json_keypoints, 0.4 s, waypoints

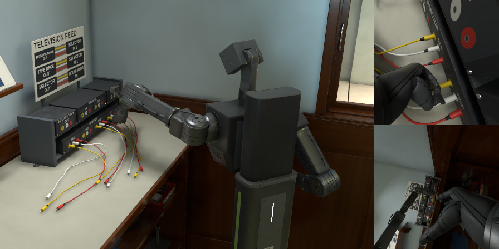R 244 -117 -5, 2 86 51, 98 8 -18, 81, tips 13 -11 103, 18 89 104, 4 90 105, -10 90 102, -23 87 86. L 723 288 47, 81 -6 -58, 48 -50 72, 0, tips 13 -32 90, 15 -45 93, 6 -38 53, -8 -34 48, -18 -34 43. Base. Camera -1418 1034 892, 82 -44 -36, -46 -89 3
{"right": {"points": [241.5, -220.6, -65.4, 194.3, -121.3, 4.1, 293.0, -112.8, -13.7], "thumb": [12.6, -10.5, 103.2], "index": [17.7, 89.1, 104.2], "middle": [3.9, 90.0, 105.4], "ring": [-10.5, 90.2, 102.1], "little": [-23.4, 87.0, 86.2]}, "left": {"points": [625.8, 295.4, 117.2, 727.8, 283.1, 54.4, 718.1, 293.0, 39.9], "thumb": [13.4, -31.6, 90.3], "index": [15.5, -45.3, 93.0], "middle": [5.5, -37.8, 53.2], "ring": [-7.9, -34.3, 48.1], "little": [-18.1, -34.1, 43.3]}, "base": [0.0, 0.0, 0.000]}

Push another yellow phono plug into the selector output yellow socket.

{"right": {"points": [242.4, -219.4, -65.3, 195.2, -120.0, 4.0, 293.9, -111.6, -13.9], "thumb": [12.5, -10.3, 103.3], "index": [17.8, 89.0, 104.3], "middle": [3.3, 89.6, 105.3], "ring": [-10.6, 89.9, 102.2], "little": [-24.6, 88.9, 85.2]}, "left": {"points": [625.6, 295.0, 115.3, 727.9, 282.8, 52.9, 718.0, 293.0, 38.1], "thumb": [17.5, -49.7, 78.3], "index": [20.5, -26.4, 77.0], "middle": [5.5, -38.0, 52.9], "ring": [-7.9, -34.6, 47.7], "little": [-17.9, -34.4, 42.8]}, "base": [-0.1, 0.1, 0.000]}
